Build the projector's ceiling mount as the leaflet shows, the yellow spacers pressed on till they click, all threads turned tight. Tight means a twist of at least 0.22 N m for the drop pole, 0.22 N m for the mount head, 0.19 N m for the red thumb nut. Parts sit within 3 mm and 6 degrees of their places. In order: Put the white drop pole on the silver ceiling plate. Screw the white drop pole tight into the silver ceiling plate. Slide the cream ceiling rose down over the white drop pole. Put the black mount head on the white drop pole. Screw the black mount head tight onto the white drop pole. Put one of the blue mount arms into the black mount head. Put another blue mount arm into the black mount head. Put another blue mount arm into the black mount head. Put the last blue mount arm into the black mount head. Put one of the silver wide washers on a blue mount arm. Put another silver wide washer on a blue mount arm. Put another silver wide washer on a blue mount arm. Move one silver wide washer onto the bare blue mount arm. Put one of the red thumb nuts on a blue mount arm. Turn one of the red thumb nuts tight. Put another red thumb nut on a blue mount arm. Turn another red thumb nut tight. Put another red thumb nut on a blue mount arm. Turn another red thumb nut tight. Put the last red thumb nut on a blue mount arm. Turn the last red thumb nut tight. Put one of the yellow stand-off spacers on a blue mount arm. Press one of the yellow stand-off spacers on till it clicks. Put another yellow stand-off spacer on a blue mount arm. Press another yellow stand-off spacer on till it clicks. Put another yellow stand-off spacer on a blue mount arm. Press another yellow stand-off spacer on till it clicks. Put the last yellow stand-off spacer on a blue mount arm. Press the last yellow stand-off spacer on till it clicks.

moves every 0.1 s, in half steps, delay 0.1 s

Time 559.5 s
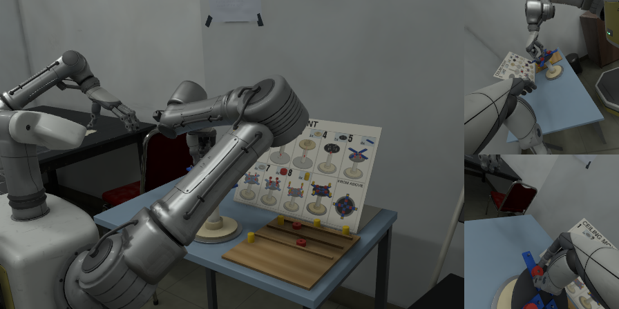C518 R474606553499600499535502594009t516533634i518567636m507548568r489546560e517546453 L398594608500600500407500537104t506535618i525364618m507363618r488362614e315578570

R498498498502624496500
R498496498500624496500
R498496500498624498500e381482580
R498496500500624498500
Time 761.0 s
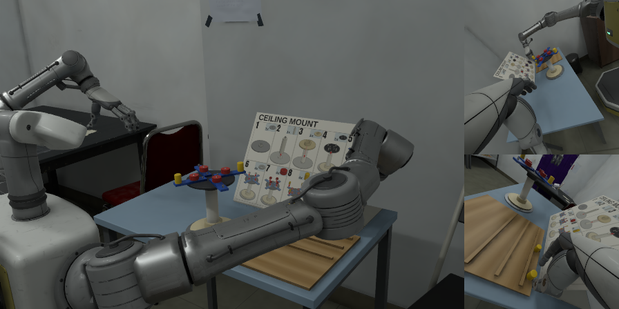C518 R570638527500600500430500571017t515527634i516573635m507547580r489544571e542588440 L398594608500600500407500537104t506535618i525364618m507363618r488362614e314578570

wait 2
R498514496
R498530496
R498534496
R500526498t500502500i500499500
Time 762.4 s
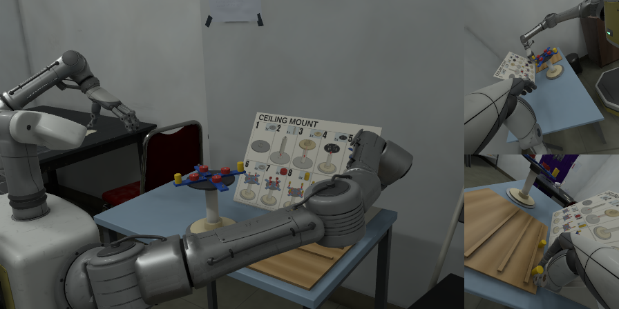C518 R570645527500600500430500571005t516536635i517567636m507547580r489544571e543591439 L398594608500600500407500537104t506535618i525364618m507363618r488362614e314578570

Rt501511496i502489496m500500496r500500497
Rt501515495i502486495r500500497
Rt501515495m500500497r500500497
Rt501515495i502486495m500500497r500500497
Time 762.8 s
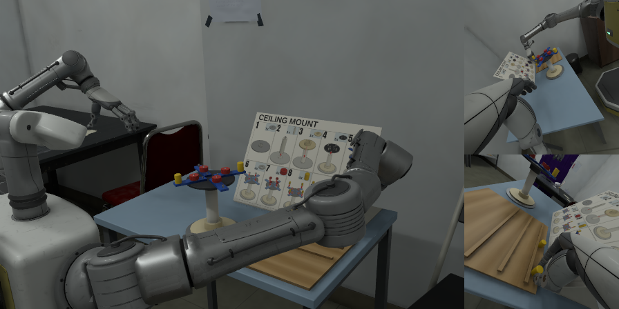C518 R570645527500600500430500571003t516537634i517565635m507548576r489544569e543591439 L398594608500600500407500537104t506535618i525364618m507363618r488362614e314578570

Rt501515495m500500497r500500497
Rt501515495m500500497r500500497
R498496498500498500500t501516495i502485495m500500497r500501497
R496480498t501516495m500500497r500501497
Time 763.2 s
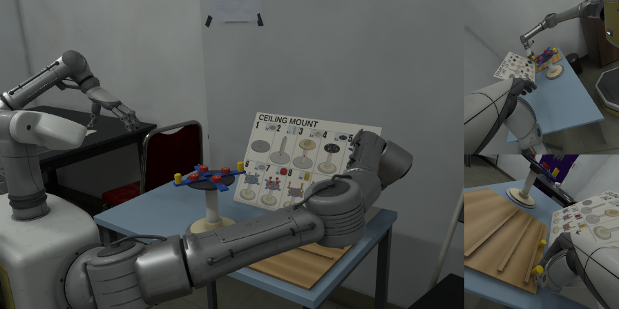C518 R570645527500600500430500571003t516537634i517565635m507548572r489544564e543591440 L398594608500600500407500537104t506535618i525364618m507363618r488362614e314578570

R488462497t501516495m500500497r500501497
R462448495t501515495m500500497
R432442494500498500500t501515495m500501497r500501498e499460466
R408442492500496500500t501515495e498454458
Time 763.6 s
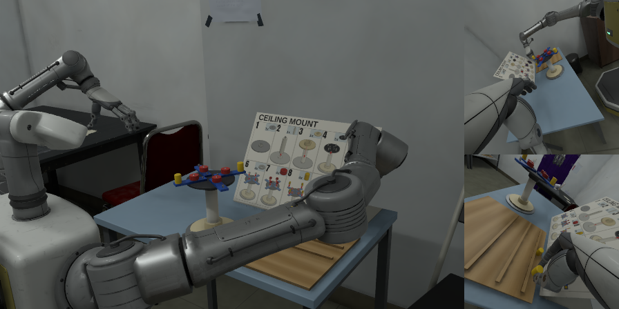C518 R565637527500600500429500571003t516538634i517565635m507548569r489545561e543588437 L398594608500600500407500537104t506535618i525364618m507363618r488362614e314578570

R392440493502494500500t501515495r500501499e497456462
R384442492502494502500t501515495e493458463
R384442492502494502500t501515495
R382440492502494502500t501515495
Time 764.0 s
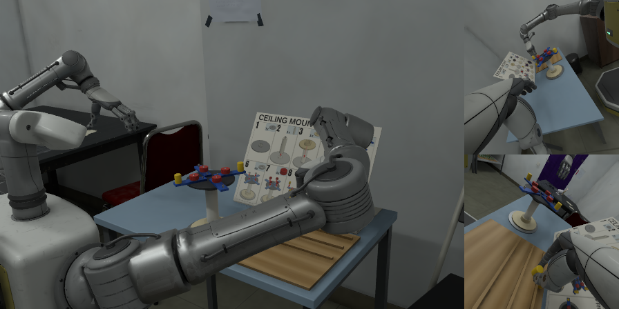C518 R543625526501600501427500568003t516538634i517565635m507549568r489546560e542578428 L398594608500600500407500537104t506535618i525364618m507363618r488362614e314578570

R382440492500494502500t501515495
R384442492500494502500t501515495
R384440492502492502500t501515495e484460501
R384440492t501515495e482458504
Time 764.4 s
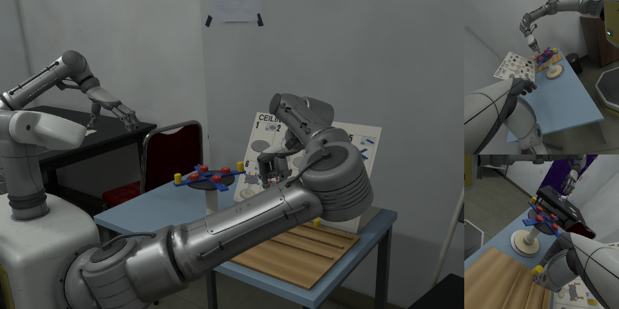C518 R519613525501600501424500565003t516538634i517565635m507549568r489546560e540570424 L398594608500600500407500537104t506535618i525364618m507363618r488362614e315578570

R384442492502494502500t501515495e481460510
R394448493t501515495e481464514
R410456492500496502500t501515495e483470515
R434476494t501515495e489480513
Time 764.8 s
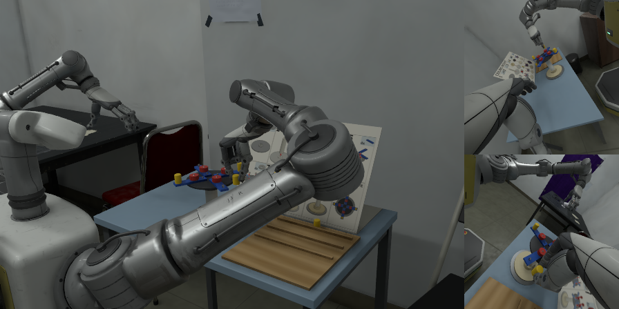C518 R497602524501600502422500562003t516538634i517565635m507549568r489546560e536561424 L398594608500600500407500537104t506535618i525364618m507363618r488362614e315578570

R458494494t501515495e495492510
R480502496t501515495e499500506
Rt501515495e500502504
Rt501515495
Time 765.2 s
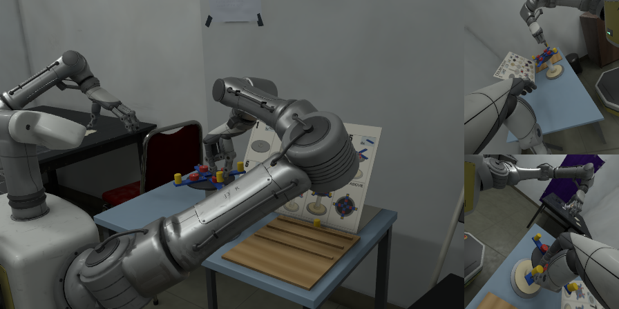C518 R489601524500600501421499562003t516538634i517565635m507549568r489546560e534558426 L398594608500600500407500537104t506535618i525364618m507363618r488362614e315578570

Rt501515495
Rt501515495
Rt501515495
Rt501515495
Rt501515495
Rt501515495
Rt501515495
Rt501515495
Rt501515495
Rt501515495
R507498495500500502500t501515495
R513498493t501515495
R511498493t501515495
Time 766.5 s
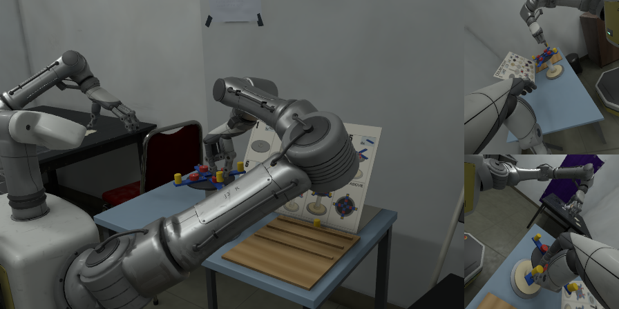C518 R489601523499600501421499561003t516538634i517565635m507549568r489546560e534558426 L398594608500600500407500537104t506535618i525364618m507363618r488362614e315578570

Rt501515495
Rt501515495
Rt501515495
Rt501515495
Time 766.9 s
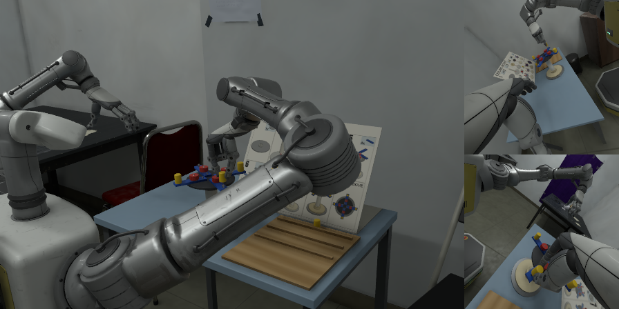C518 R491601523499600501421498561003t516538634i517565635m507549568r489546560e534559425 L398594608500600500407500537104t506535618i525364618m507363618r488362614e315578570

Rt501515495
Rt501515495
Rt501515495
Rt501515495
Rt501515495
Rt501515495
Rt501515495
Rt501515495
R500502498t501515495
R500504498t501515495
R500506498t501515495
R500506496t501515495
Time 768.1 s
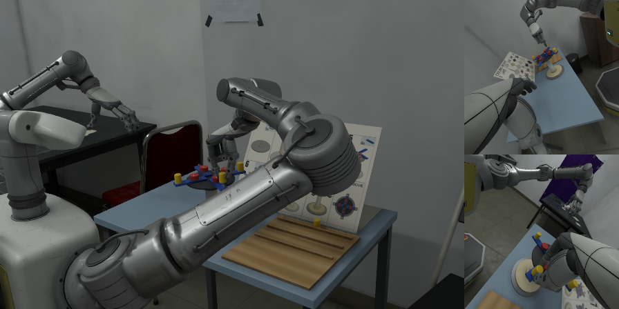C518 R491602523499600501421498561003t516538634i517565635m507549568r489546560e535559425 L398594608500600500407500537104t506535618i525364618m507363618r488362614e315578570

R500508496t501515495
R500508496t501515495
R500506498t501515495
R500506498t501515495
